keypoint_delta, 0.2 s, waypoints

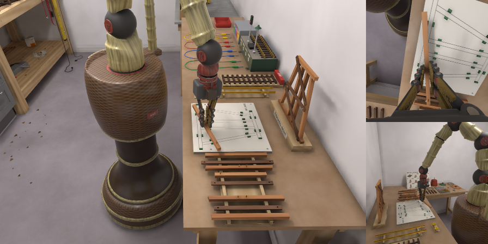R 83 616 771, 0 100 -1, 96 0 29, 12. Camera 690, 0 63 78, 100 1 0

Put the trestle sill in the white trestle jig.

R483507542511501510490501495
